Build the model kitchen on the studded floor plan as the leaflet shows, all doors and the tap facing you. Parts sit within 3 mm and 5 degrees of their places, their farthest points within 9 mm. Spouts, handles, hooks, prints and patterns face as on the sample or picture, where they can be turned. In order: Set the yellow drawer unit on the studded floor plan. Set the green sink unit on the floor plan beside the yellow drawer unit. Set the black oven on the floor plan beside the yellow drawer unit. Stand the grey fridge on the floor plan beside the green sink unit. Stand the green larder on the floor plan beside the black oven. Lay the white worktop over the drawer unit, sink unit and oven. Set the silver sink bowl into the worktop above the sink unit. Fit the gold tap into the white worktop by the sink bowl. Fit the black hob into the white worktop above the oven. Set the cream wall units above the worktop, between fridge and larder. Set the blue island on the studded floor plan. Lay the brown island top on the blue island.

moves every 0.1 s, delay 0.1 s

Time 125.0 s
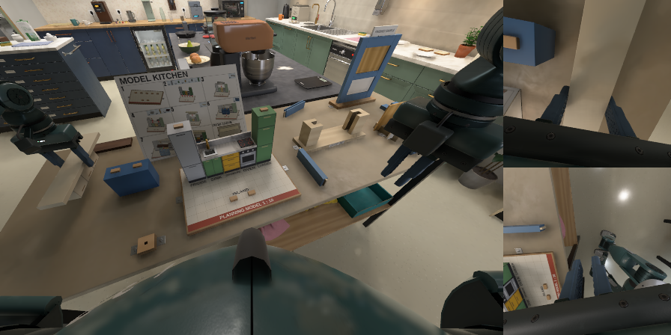C547 R567563299500600500549500413015e629522259 L371590342500600500404500473052e371536266 E500547

L538451510500515500500
L541455510500516500500
L545460510500517500500
L549465511500519500500
L552472512500521500500e516485524
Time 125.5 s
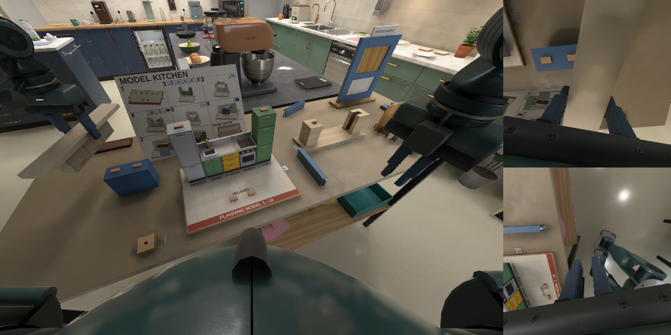C547 R567563299500600500549500413015e629522259 L394567347500600500400500504052e376529275 E500547

L554478513500521500500e519485526
L555480513500521500500e522487528
L557481513500522500500e525488528
L556482513500522500500e528487528
L555482513500522500500
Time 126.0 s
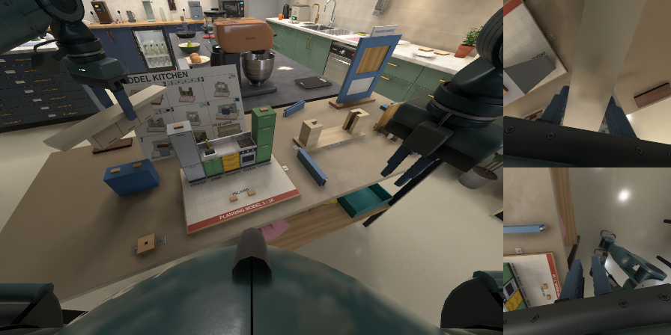C547 R567563299500600500549500413015e629522259 L424556353499600500410500543052e388522289 E500547

L556481514500522499500
L556483513500522499500
L557484513500522500500
L557486513501522500500e544488522
L557488514501522500500e547488519
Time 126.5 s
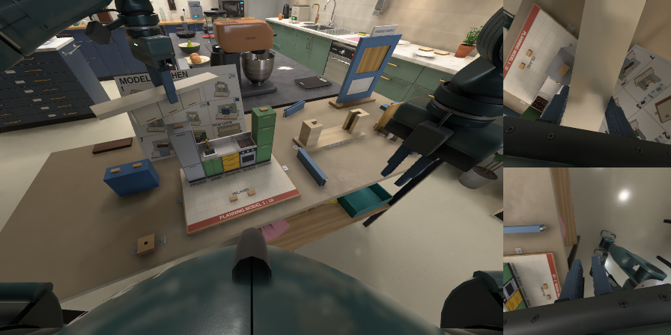C547 R567563299500600500549500413015e629522259 L454548359500600500435500576052e410516303 E500547

L557490513500522500500e551490517
L552494512500520500500e550494514
L547499511501518500500e545498510
L529506507501512500500e527502506
L514510503500506500500e512503503
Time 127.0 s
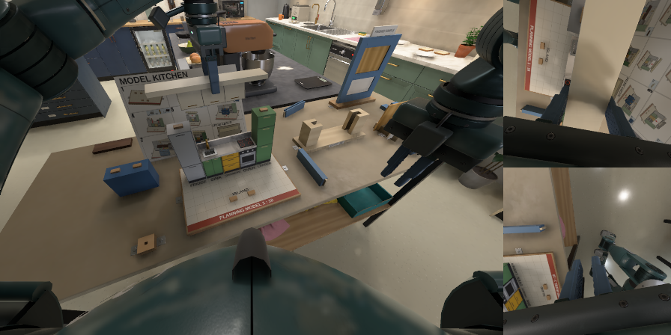C547 R567563299500600500549500413015e628522259 L480547365500600500464500593052e433514309 E500547

L502507501e501503501
hold
hold
hold
L502502494
L504506488
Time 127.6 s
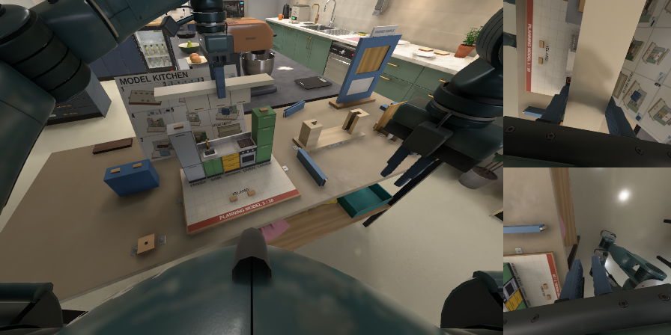C547 R567563299500600500549500413015e629522259 L481549365500600500465500594052e433515309 E500547

L506509483
L507510481500500499500
L505511486
L502511494
L500515499
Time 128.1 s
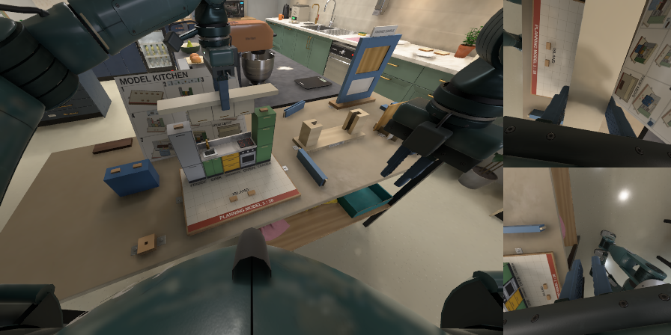C547 R567563299500600500549500413015e629522259 L483554357501600500465500594052e427519310 E500547

L500519500
L501521500
L501519500
L500515500e497505500
L500510500e498502500
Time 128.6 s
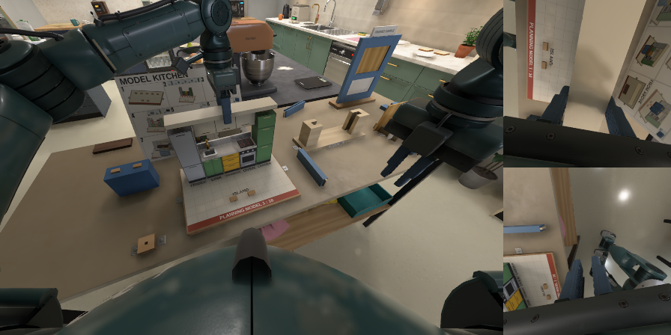C547 R567563299500600500549500413015e629522259 L484565357501600500465500594052e425524310 E500547

L500507500e499502500
L500508499
L500511499
L500511499
L500512500
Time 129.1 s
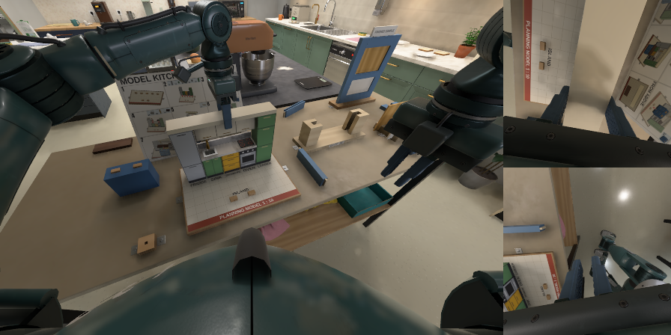C547 R567563299500600500549500413015e629522260 L483567357501600501465500594052e424524311 E500547

hold
hold
L500506500
L500503499500500500516
L500502499
hold
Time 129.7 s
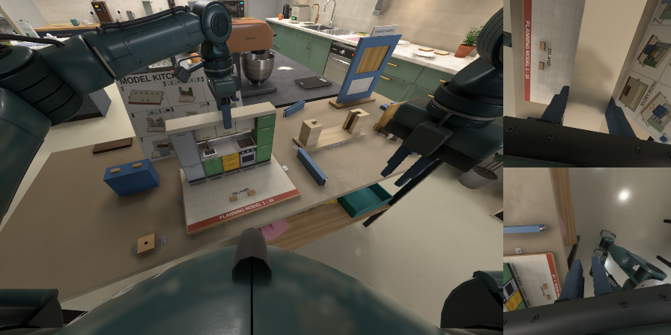C547 R567563299500600500549500413015e629522259 L483567357501600501465500594060e424524310 E500547

hold
L500498500
L500492500
L500483500500499500500
L497472499500495500500
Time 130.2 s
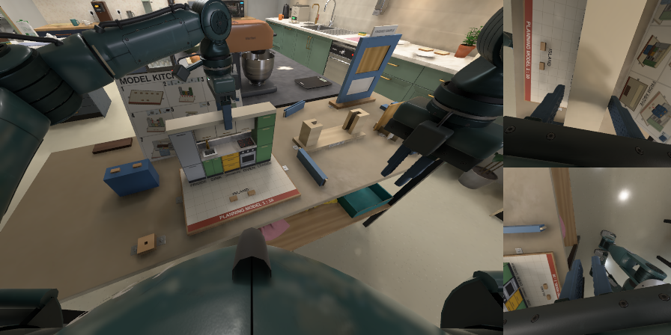C547 R567563299500600500549500413015e629522259 L483564357501600501465500594067e424523310 E500547

L491467497500488500500
L479475495501475500500e485484492
L469490493500463500510
L464499491500458500500
L463502491500456500500
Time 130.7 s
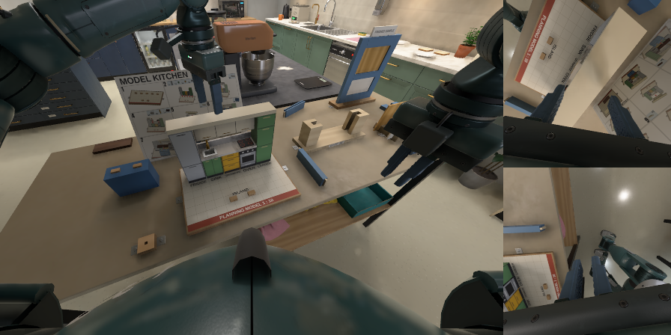C547 R567563299500600500549500413015e629522259 L471554354500600502424499565067e415518306 E500547

L464502491500456500500e469500485
L464502490500456499500e470499484
L464502490500456499500e471501483
L464503491500456500500e474501483
L464503491499456500500e475501482
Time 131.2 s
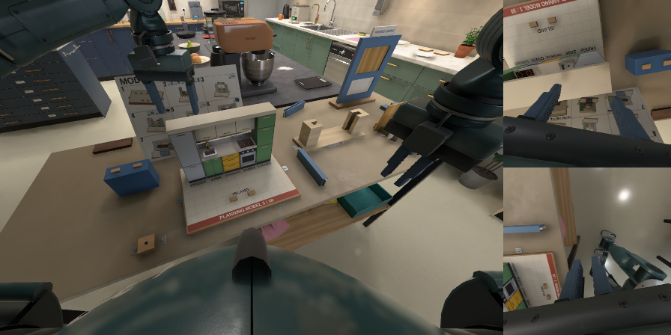C547 R567563299500600500549500413015e629522259 L452555349500600502401500489077e399518297 E500547

L465502491500457500500e477502482
L465505491500456500500e477502480
L465508491500456500500
L465515491500457499500
L466521491500458499500
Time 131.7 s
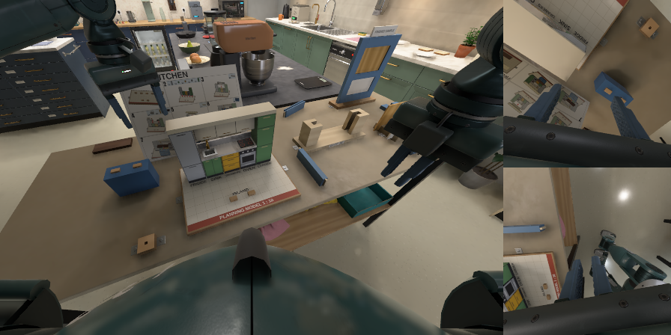C547 R567563299500600500549500413015e629522259 L433559345500600501439501421077e386521287 E500547

L466527491500460500500
L467531492500460500500
L469533492500461500500
L469534492500462500500e485513480
L472535493500466500500e487509480
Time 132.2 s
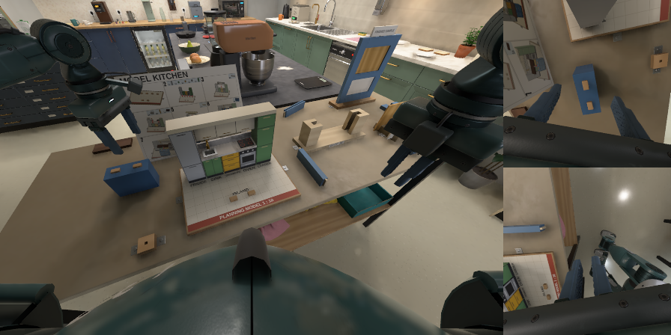C547 R567563299500600500549500413015e629522259 L415576341500600500508500400077e377529276 E500547

L477533494500472500500e491510486
L486527497500483500500e494510491
L495519499500493500500e498505497
L499510500e499501498
Le500500500
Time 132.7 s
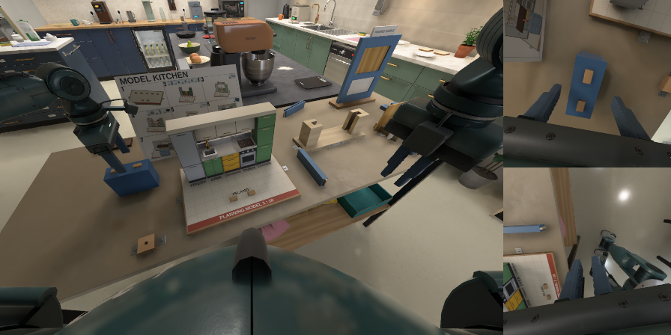C547 R567562299500600500549500413015e629522259 L408588339500600500535500406077e374532272 E500547

hold
hold
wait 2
L501500500
hold
hold
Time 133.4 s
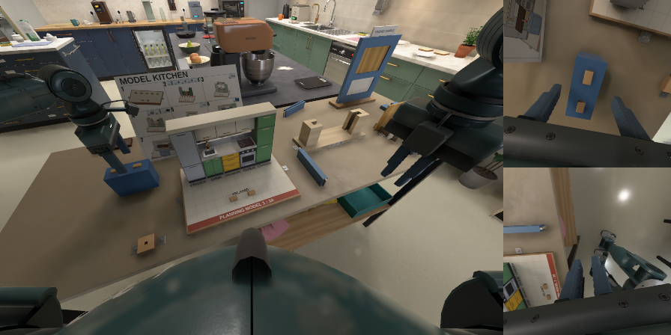C547 R567563299500600500549500413015e629522259 L409588340500600500535500406077e374532272 E500547

hold
L499506501
L498514501
L498525501
L498531501
L499528501
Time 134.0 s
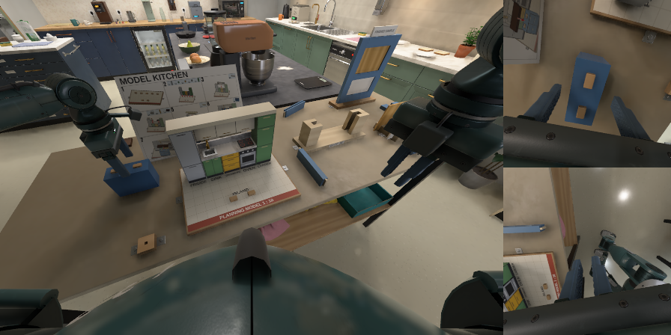C547 R567563299500600500549500413015e629522259 L408596340500600500535500406077e374535273 E500547

L500518500
L501509500
hold
hold
hold
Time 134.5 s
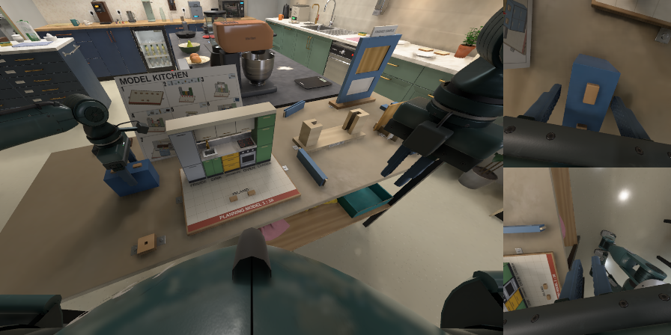C547 R567563299500600500549500413015e629522259 L408603340500600500535500406077e374536273 E500547

L500500500500500500460
L500500500500500500460
L500500500500500500460
L500500500500500500460
L500500500500500500460
L500500500500500500490
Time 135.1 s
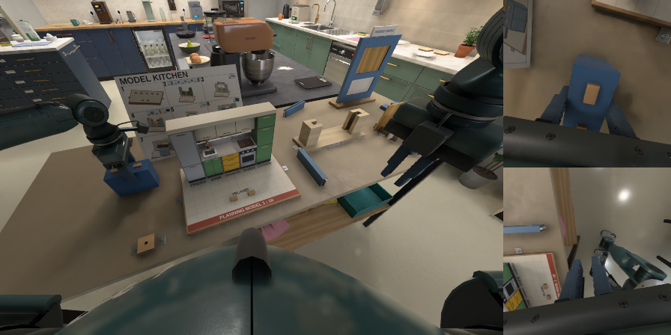C547 R567563299500600500549500413015e629522259 L408602340500600500535500406052e374536273 E500547

L500496500500500500490
L500489500500500500490
L501477498500501500500
L502464495500504500500
L508464485500512500500
